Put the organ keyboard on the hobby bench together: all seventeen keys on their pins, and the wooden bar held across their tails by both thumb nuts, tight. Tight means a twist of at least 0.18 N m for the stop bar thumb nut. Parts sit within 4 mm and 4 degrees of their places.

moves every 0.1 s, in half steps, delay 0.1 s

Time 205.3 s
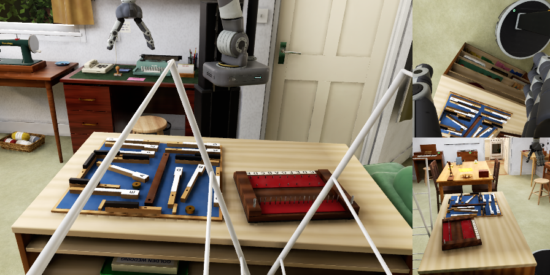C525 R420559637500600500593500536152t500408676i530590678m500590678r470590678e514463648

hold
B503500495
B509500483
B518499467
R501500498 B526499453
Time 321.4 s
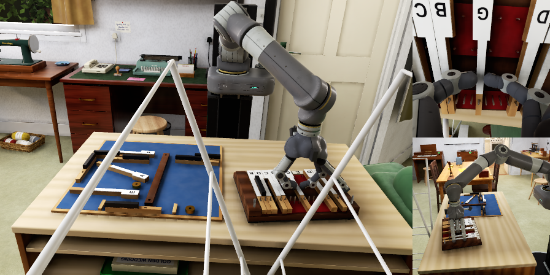C525 R574627459500600500600500510010t500481658i530625656m500514660r470626655e524522536

hold
R499498502
R499492502r500499501
R498480499
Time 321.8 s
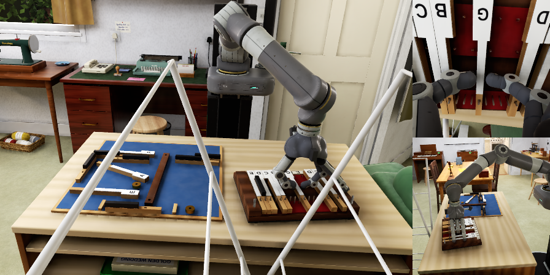C525 R574627459500600500600500510014t500480658i530625657m500517660r470625656e524522536

R492464499500504500500
R478452499500508500500
R452460499500518500500
R428478499500528500500e456482515
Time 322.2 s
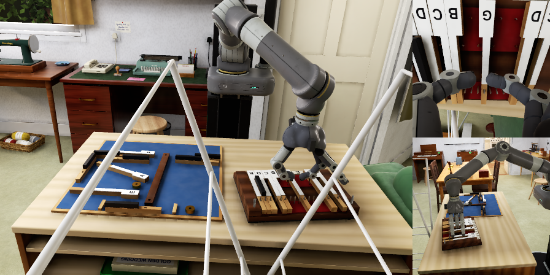C525 R570619459500600500600500505014t500480658i530625657m500517660r470625657e523518538

R407492498500534500500
R394498497500538500500
R392500496498542499500
R392500496498542499500
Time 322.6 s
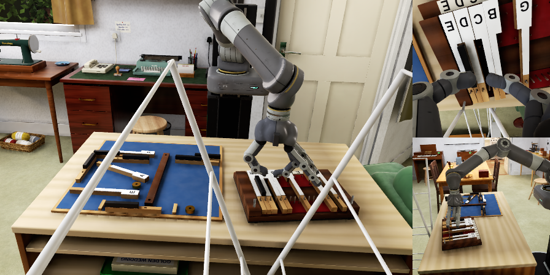C525 R549617458500600500597500477014t500480658i530625657m500517660r470625657e512514542

R390500497500540500500e449496521
R390500497500540500500e450500519
R390500497498542499500e454500519
R390500497498542499500e459502519
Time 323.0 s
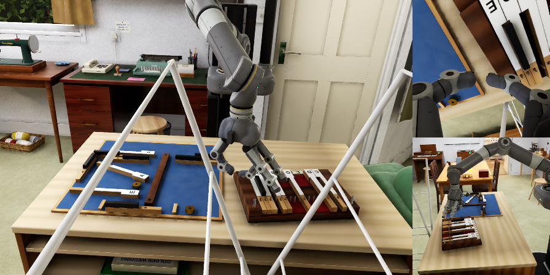C525 R525617457500600499585499448014t500480658i530625657m500517660r470625657e501512547

R390500497498540499500e462506516
R391500495500540500500e465510515
R392500496500540500500
R392500498498540499500
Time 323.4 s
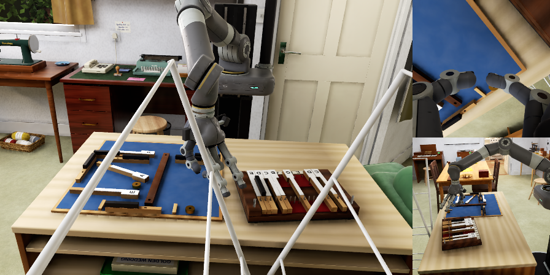C525 R500617456500600498564498423014t500480658i530625657m500517660r470625657e492514550

R390500497497542501500
R390500497498542499500
R392500496498540499500
R392500496498540499500
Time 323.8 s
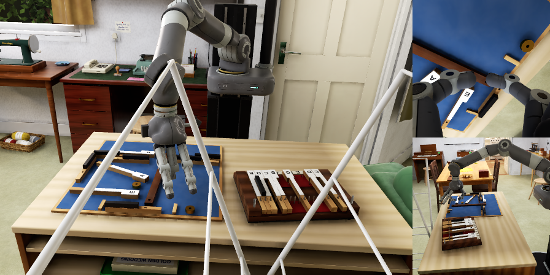C525 R475617456500600496536497407014t500480658i530625657m500517660r470625657e486518552

R392506498498540499500e473546497
R394516497498538499500
R408530496498534499500
R427538496497528501500
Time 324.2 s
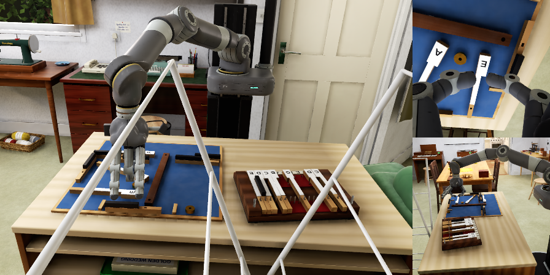C525 R452619455501600495507495400014t500480658i530625657m500517660r470625657e481528551

R457532498499518502500
R478520499499508502500
hold
hold
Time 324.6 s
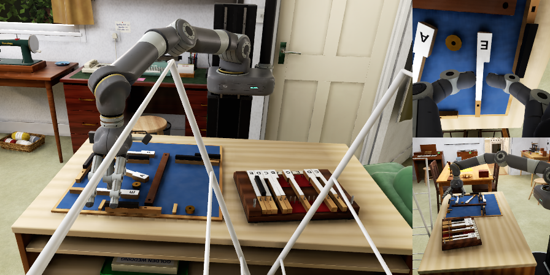C525 R443626455500600495495495400014t500480658i530625657m500517660r470625657e480538549

R500498500500500500500
R500500500
hold
R501502498
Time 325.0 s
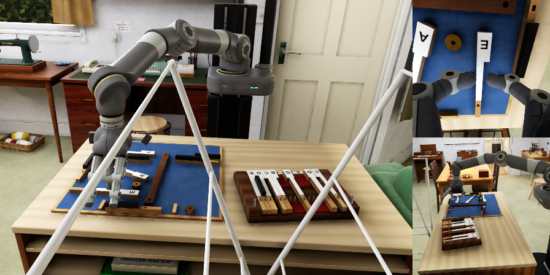C525 R443626455500600495495495400014t500480658i530625657m500517660r470625657e480538549

R501508498
R501516498
R500520500
R502520501
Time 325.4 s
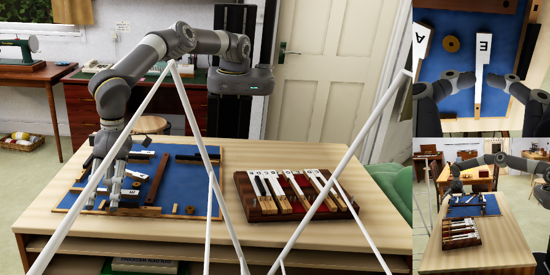C525 R443628454500600495495495400014t500480658i530625657m500517660r470625657e480540548

R502516501
R500512500
R500508500
R500504500
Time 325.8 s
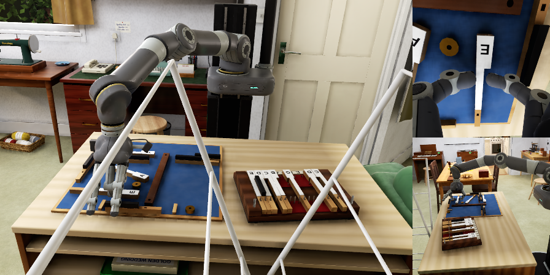C525 R443631455500600495495495400014t500480658i530625657m500517660r470625657e480541548

hold
hold
Rt500505500m500495500
hold
Rt500505500m500494500
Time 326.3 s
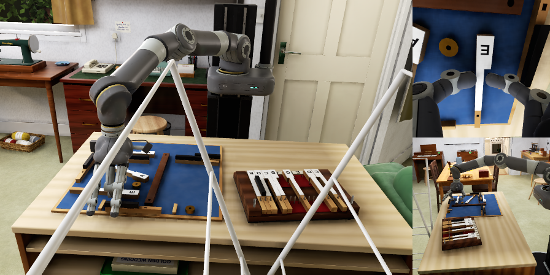C525 R443632455500600495495495400010t500482658i530625657m500515661r470625657e480542548

Rt500504499m500494499
Rt500500499m500498499
Rt500502498i500497503m500495497r500497503
Ri500493506r500493506
R500496500t500504498i500493506m500494497r500493506
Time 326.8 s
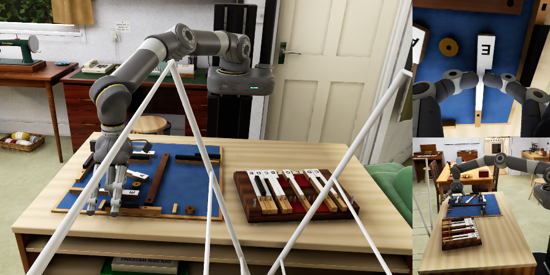C525 R443632455500600495495495400005t500484658i530624657m500512660r470624657e480541548

R500492500i500492506r500493505
R500482500t500505497i500492506m500493496r500492506
R500472500i500492506m500492496r500492506
R500466500t500506496i500492505m500491495r500492505
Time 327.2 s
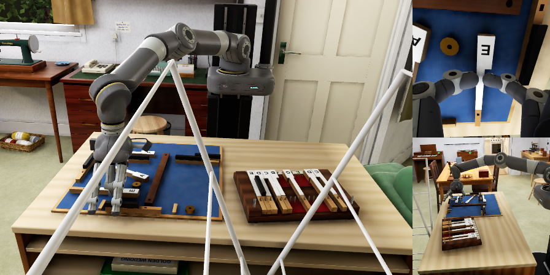C525 R443630455500600495495495400005t500484658i530615665m500512660r470615665e480540548

R500468500i500492505r500492505
R500474500i500492505r500492505
R500480500i500492505r500492505
R499490502
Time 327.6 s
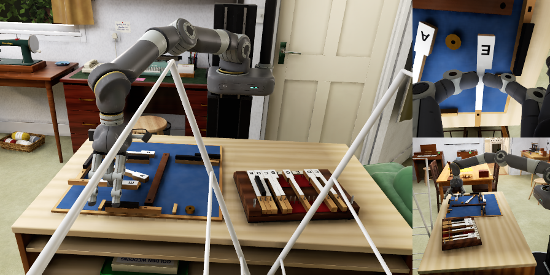C525 R443623454500600494495494400005t500484658i530605671m500512660r470605671e480537548

hold
R500500500
hold
Ri500503498r500503498
Ri500506497r500506497
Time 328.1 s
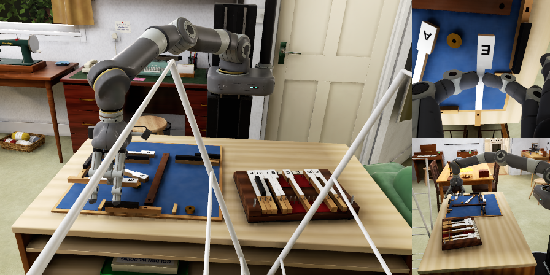C525 R443622454500600495495495400005t500484658i530600675m500512660r470600675e480536548

Ri500506497r500506497
Ri500506496r500506496
Ri500506496r500506496
Ri500506496r500506496
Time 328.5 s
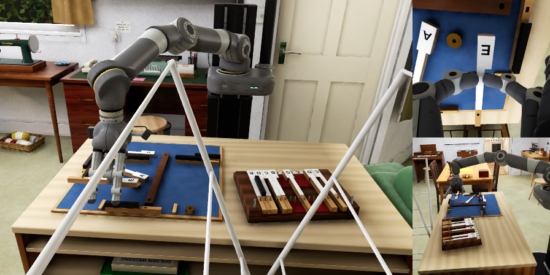C525 R443622454500600495495495400005t500484658i530606671m500512660r470606671e480537548

Ri500506496r500506496
Ri500506496r500506496
hold
hold
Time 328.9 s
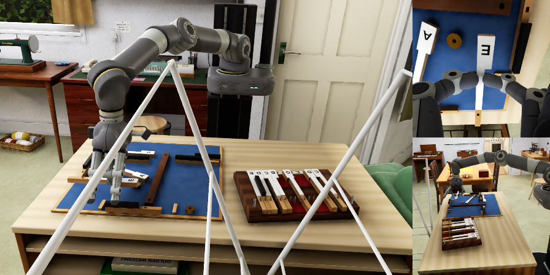C525 R443622454500600495495495400005t500484658i530614666m500512660r470614666e480537548

R506490501500498500500i500507494r500507494
R516480503500494500500i500506495r500506495
R539464506500486500500
R562458508500478500500i500505495r500505495e503434523
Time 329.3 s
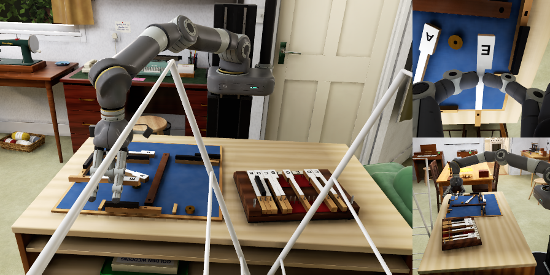C525 R445620455500600495497495400005t500484658i530619662m500512660r470619662e480534549

R585468510499470502500i500505495r500505495e502432525
R602486512501464503500i500505495r500505495
R608496513502462501500
R611498512500462500500
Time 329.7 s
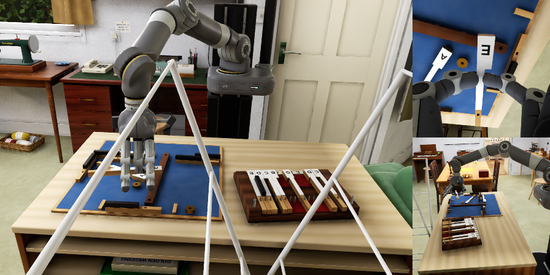C525 R462613457500600494519495402005t500484658i530621660m500512660r470621660e482519554

R609500511500462500500
R608500513500462500500e518474504
R608500513502462501500e519480502
R608498513503462499500
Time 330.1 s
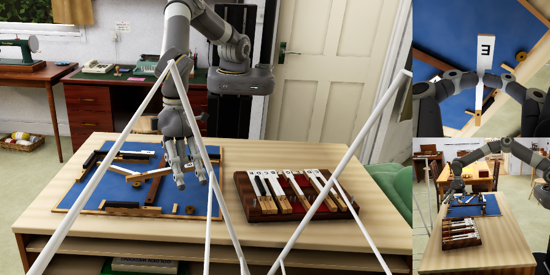C525 R487614459501600494547495412005t500484658i530622659m500512660r470623659e486510556

R611498512501462498500
R609500511500462500500
R609500511502462501500
R609500511502462501500
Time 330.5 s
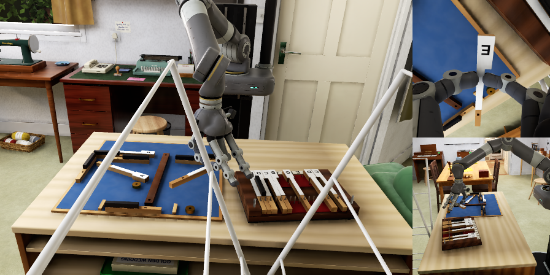C525 R511613462502600495571496430005t500484658i530622659m500512660r470623659e493506555

R609500511500462500500e531496485
R608498513500462500500e531500485
R608500513500462500500e537502481
R611500512500462500500e542504479
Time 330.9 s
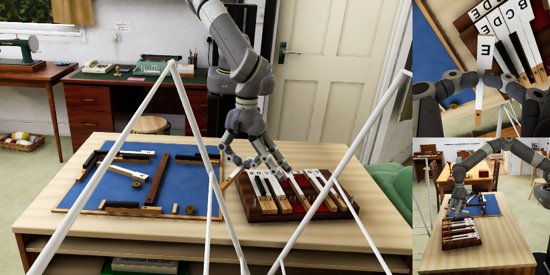C525 R536613465502600497589497454005t500484658i530622659m500512660r470623659e501505551

R610500514502462501500e547506479
R608498513502462501500e549508478
R607500510500462500500e550512476
R604504511500464500500e552514477
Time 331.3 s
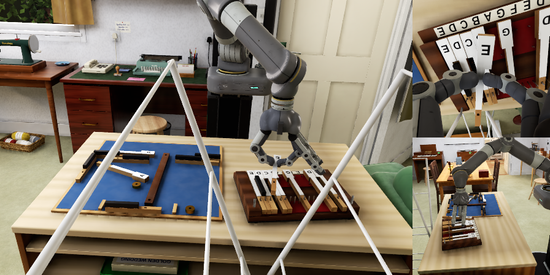C525 R560613468502600498598498482005t500484658i530622659m500512660r470623659e511506547

R589514511500468500500e547520477
R569522507500476500500e538522480
R541524505500486500500e524520485
R519518502500492500500
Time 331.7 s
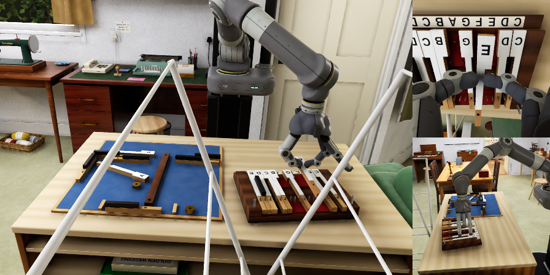C525 R580616470502600499600498506005t500484658i530622659m500512660r470623659e521511542

R505508502
R502502501
hold
hold
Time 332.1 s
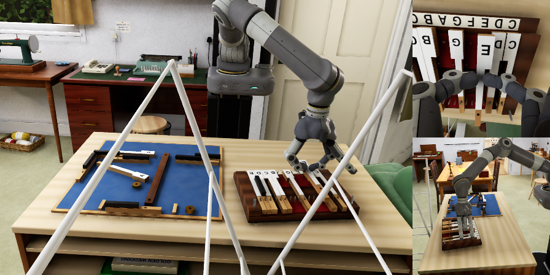C525 R583619470502600499599499510005t500484658i530622659m500512660r470623659e523512541

R497502501
R497504501499500497500
R497510501
R500514500
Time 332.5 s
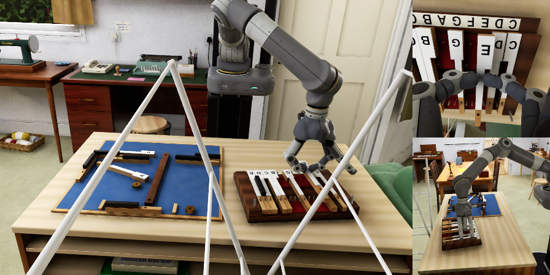C525 R583620470503600499599498510005t500484658i530622659m500512660r470623659e522512541

R500518500
R500520500
R500520500
R500518500
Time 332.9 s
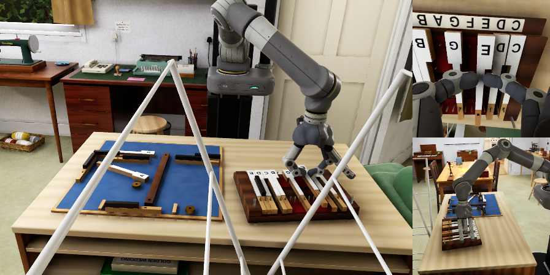C525 R583624470503600499599497510005t500484658i530622659m500512660r470623659e522514540

R500516500
R500512500
hold
hold
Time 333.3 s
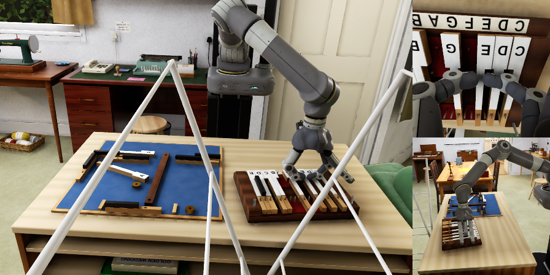C525 R583627470503600499599497510005t500484658i530622659m500512660r470623659e522516539

Ri500505495r500505495
Rt500505497i500504496m500493496r500504496
Rt500502499i500501499m500498499r500501499
Rt500499500i500500501m500501500r500500501
Rt500497500m500502500
Rt500496500m500504500
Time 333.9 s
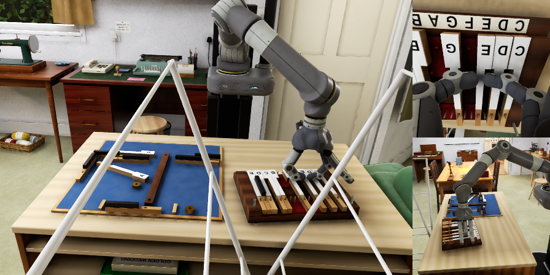C525 R583627470503600499599497510005t500484658i530621661m500512660r470621660e522516539

Ri500502498m500505500r500502498
Ri500502498
hold
Rm500502500
R500492500
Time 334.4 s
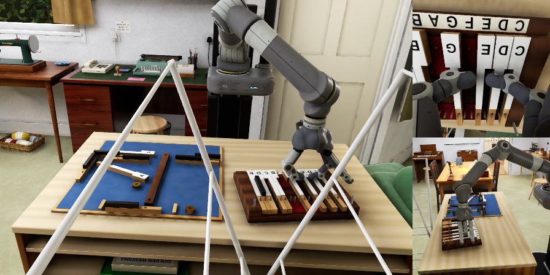C525 R583627470503600499599497510013t500480658i530620661m500517660r470620661e522516539

R497482501500502500500
R490464502500504500500i500504497r500504497
R479454502500508500500i500504496r500504496
R455462504500520500500i500504496m500499500e470472519
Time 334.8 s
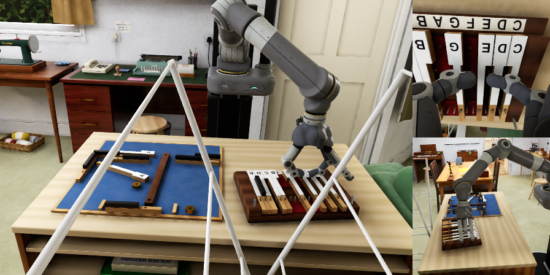C525 R582623470503600499600497508015t500480658i530620661m500518660r470621661e522513540

R427480507502532501500r500502498e453476523
R406492509503540499500
R397498511501544498500t500501500
R392500511500546500500
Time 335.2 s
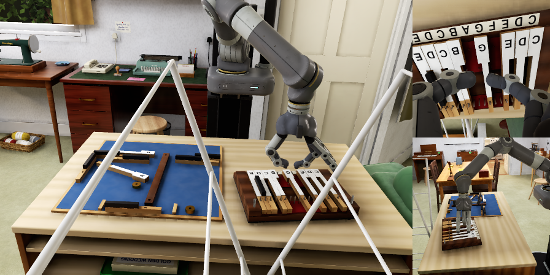C525 R567617472503600499599497486014t500480658i530624657m500517660r470624657e513507546

R390500510502548501500
R390500510502548501500e451486531
R391500508502546501500
R392500511502546501500
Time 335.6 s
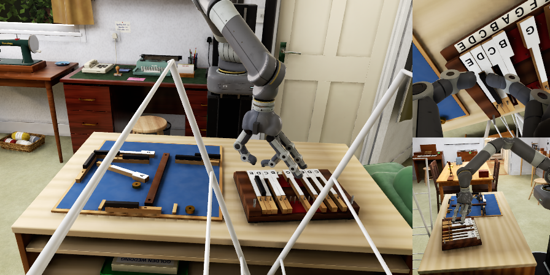C525 R543617474502600498587497451013t500481658i530624657m500517660r470624657e501502553

R392500511500546500500
R393500509500546500500
R390500510503546499500e462498527
R393500509503546499500e463500525
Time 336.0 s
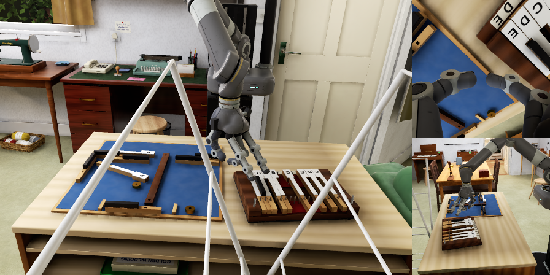C525 R519617476501600498564497423013t500481658i530624657m500517660r470624657e493499560

R392500511502546501500e468500523
R392500511501546503500e472500523
R393500509500546500500
R391500508500546500500
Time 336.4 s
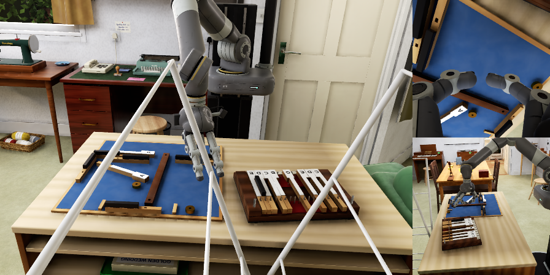C525 R494617479501600498533498406013t500481658i530624657m500517660r470624657e485500566

R390500510502546501500
R393500509502546501500
R393500509502548501500e472520509
R392506511502546501500
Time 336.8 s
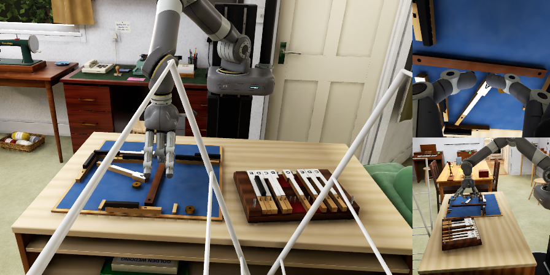C525 R470617481501600499497499400013t500481658i530624657m500517660r470624657e480502568

R395514510502544501500
R412528507499538502500
R430538506499530502500
R456532506499520502500
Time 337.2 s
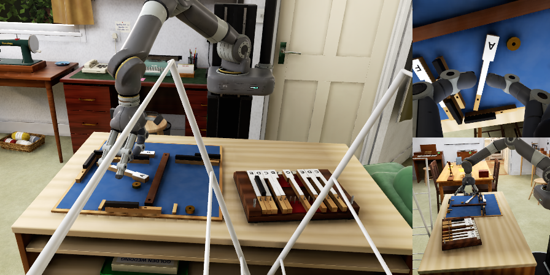C525 R448621483501600500464500407013t500481658i530624657m500517660r470624657e474509568

R479520502499510502500
R494508499
hold
hold
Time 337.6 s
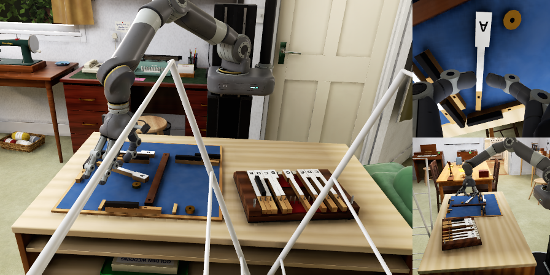C525 R441626484500600500455500411013t500481658i530624657m500517660r470624657e471513567

hold
R501506503
R499516502
R499520502
R500520500
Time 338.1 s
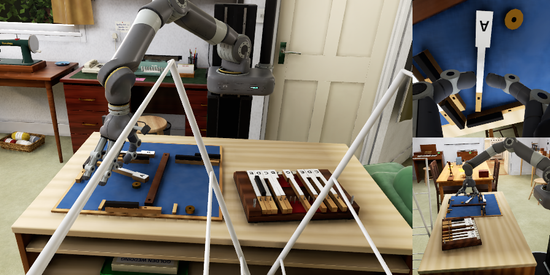C525 R441627484500600500455499411013t500481658i530624657m500517660r470624657e471513567

R502516501
R500512500
R500506500
R500502500
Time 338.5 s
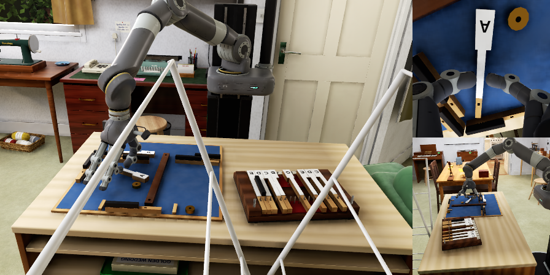C525 R441631484500600500455500411013t500481658i530624657m500517660r470624657e471515566

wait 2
Rt500505500m500495500
hold
Rm500495500
Rt500504500m500495500
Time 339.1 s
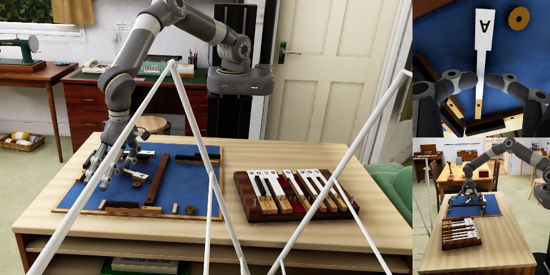C525 R441631484500600500455500411007t500484658i530624657m500514660r470624657e471515566

Rt500500499m500499499
Rt500501498i500498502m500496497r500498502
Rt500503497i500493506m500493495r500493506
Rt500505497i500493506m500492495r500493506
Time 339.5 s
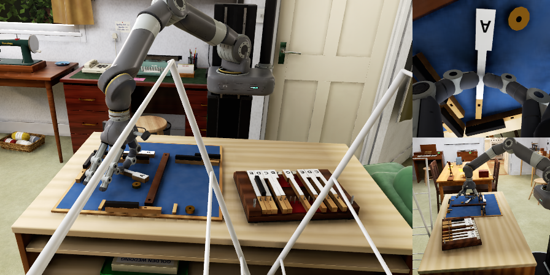C525 R441631484500600500455500411005t500484658i530623658m500512660r470624658e471515566

R500498500i500492506m500492496r500492506
R500494500i500492506r500492506
R500486500i500492506r500492506
R500478500t500506497i500492505r500492505
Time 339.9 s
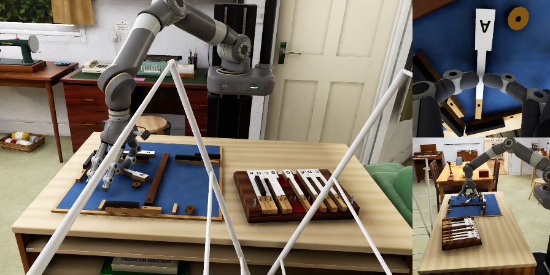C525 R441631484500600500455500411005t500484658i530614666m500512660r470614666e471515566

R500470500i500492505r500492505
R500468500i500492505r500492505e501488507
R502470501i500492505m500491496r500492505e499490506
R500476500i500492504r500493504
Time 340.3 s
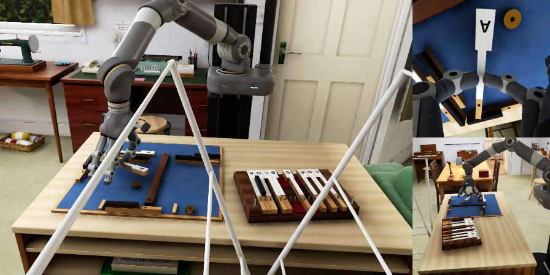C525 R441624484500600500455499411005t500485658i530604672m500512660r470604672e471512568

R501484498
R500494500503500499500
Ri500497501m500491495
R500502500500500500500
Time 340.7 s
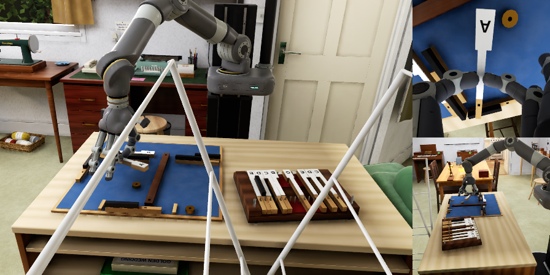C525 R441621484500600500455500411005t500485658i530597675m500512661r470599675e472511568

R502500501
hold
Ri500506497r500506497
hold
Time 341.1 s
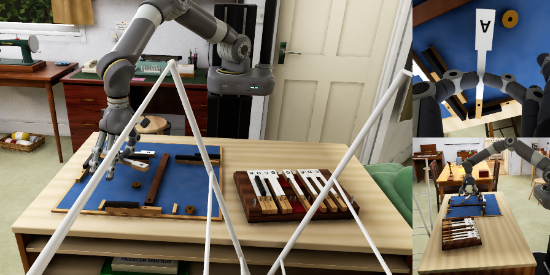C525 R441621484500600500455500411005t500485658i530595676m500512660r470599675e472511568

Ri500506497r500506497
Ri500506497r500506496
Ri500506497r500506496
Ri500506497r500506496
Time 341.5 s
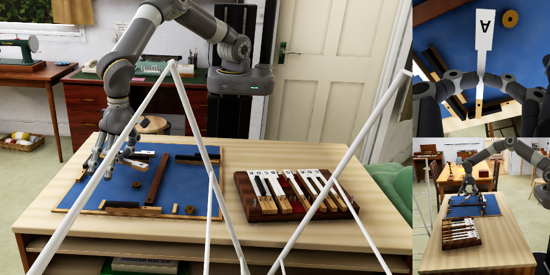C525 R441621484500600500455500411005t500485658i530603672m500512660r470607671e472511568

Ri500506496r500506496
Ri500506496r500506496
hold
hold
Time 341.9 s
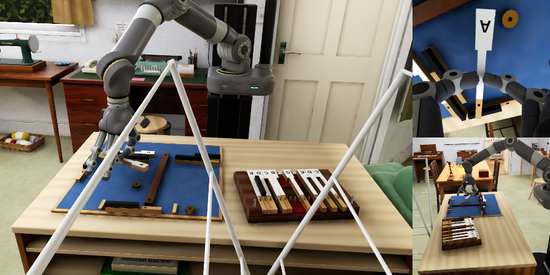C525 R441621484500600500455500411005t500485658i530610668m500512660r470614666e472511568

R505490498500498500500i500513490r500509493
R514480498500492500500
R538468493500482500500i500511492r500508493
R564460489500470500500i500506495r500505495
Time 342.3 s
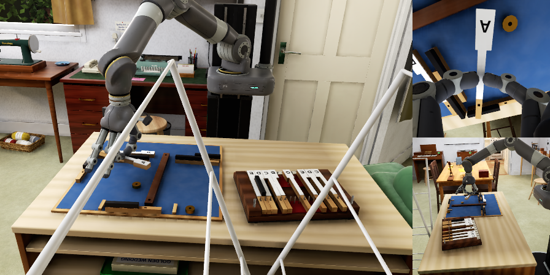C525 R443619484500600500459500409005t500485658i530622659m500512660r470622659e473510569

R587470486500458500500
R600488483500452500500
R605498481502448501500e525486489
R607500480502448501500e521492487
